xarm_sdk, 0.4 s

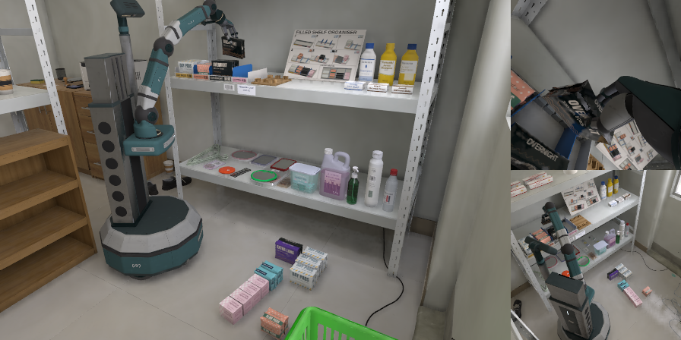R 459 454 1150, 31 8 -95, 45 86 22, 19, tips 14 30 125, 21 64 126, 4 63 125. Base. Camera 683 -1653 1253, -4 92 -40, 100 4 -1
arm.set_servo_cartesian([458.8, 453.8, 1150.3, 167.1, 13.3, 149.2])
arm.set_gripper_position(168)
arm.move_thumb(14.4, 29.5, 124.8)
arm.move_index(21.3, 63.8, 126.0)
arm.move_middle(4.3, 63.2, 125.3)
base.move(0.0, 0.0, 0.0)

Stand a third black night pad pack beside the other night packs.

arm.set_servo_cartesian([458.0, 457.1, 1124.1, 176.2, 12.8, 152.7])
arm.set_gripper_position(34)
arm.move_thumb(15.3, 33.0, 124.2)
arm.move_index(21.2, 61.4, 125.4)
arm.move_middle(4.5, 62.0, 124.3)
